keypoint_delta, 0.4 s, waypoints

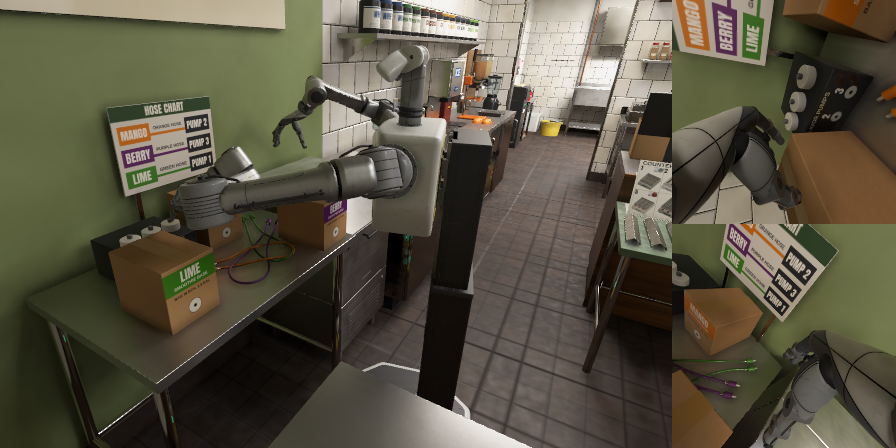R -182 368 1610, 0 100 0, -96 0 28, 104, tips 9 -10 133, 25 112 135, 7 113 135, -11 113 131. L -446 475 1082, -32 73 -60, 88 0 -48, 48, tips 11 -6 134, 16 -94 135, 7 -47 81, -11 -43 71. Base. Camera 709, 1 41 91, 100 -2 0

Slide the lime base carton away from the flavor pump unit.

R500500499 L500551501493498500501497496t500498500i500500500m500500499r501500500 B500500500
